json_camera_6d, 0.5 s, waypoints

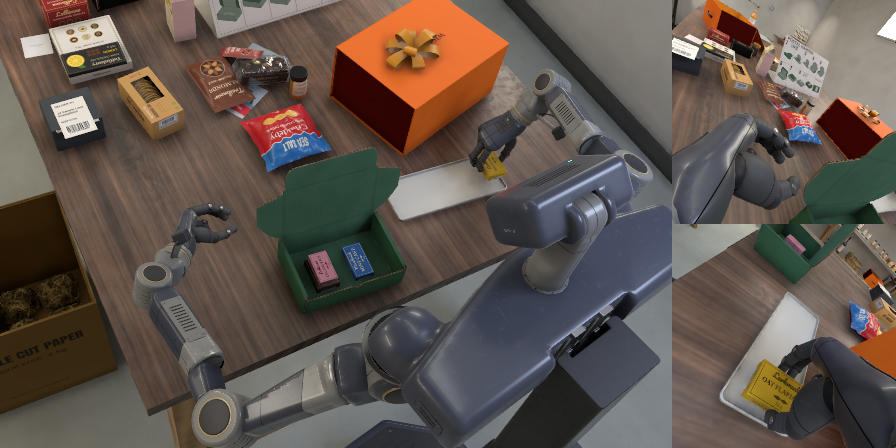R 378 -152 1906, -7 56 83, -92 29 -27, 44, tips 15 17 124, 23 77 126, 6 77 125, -10 40 60, -21 40 55. L -222 -4 1587, 77 -11 63, 48 75 -46, 23, tips 15 -28 124, 23 -66 126, 6 -66 125, -10 -40 66, -22 -39 60. Base. Camera 1496, 10 -56 -82
{"right": {"position": [0.378, -0.152, 1.906], "rotation": [0.394, 0.778, -0.489, -0.916, 0.292, -0.274], "gripper": 0.044, "thumb": [0.015, 0.017, 0.124], "index": [0.023, 0.077, 0.126], "middle": [0.006, 0.077, 0.125], "ring": [-0.010, 0.040, 0.060], "little": [-0.021, 0.040, 0.055]}, "left": {"position": [-0.222, -0.004, 1.587], "rotation": [0.422, -0.651, -0.631, 0.476, 0.751, -0.458], "gripper": 0.023, "thumb": [0.015, -0.028, 0.124], "index": [0.023, -0.066, 0.126], "middle": [0.006, -0.066, 0.125], "ring": [-0.010, -0.040, 0.066], "little": [-0.022, -0.039, 0.060]}, "base": [0.000, 0.000, 0.000]}

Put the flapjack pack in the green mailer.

{"right": {"position": [0.325, -0.133, 1.822], "rotation": [0.394, 0.778, -0.489, -0.916, 0.290, -0.276], "gripper": 0.029, "thumb": [0.017, 0.043, 0.118], "index": [0.022, 0.063, 0.122], "middle": [0.006, 0.064, 0.122], "ring": [-0.009, 0.041, 0.057], "little": [-0.021, 0.041, 0.051]}, "left": {"position": [-0.222, -0.003, 1.586], "rotation": [0.426, -0.648, -0.631, 0.473, 0.754, -0.455], "gripper": 0.023, "thumb": [0.015, -0.028, 0.124], "index": [0.023, -0.066, 0.125], "middle": [0.006, -0.066, 0.125], "ring": [-0.010, -0.040, 0.066], "little": [-0.021, -0.039, 0.060]}, "base": [0.000, 0.000, 0.000]}
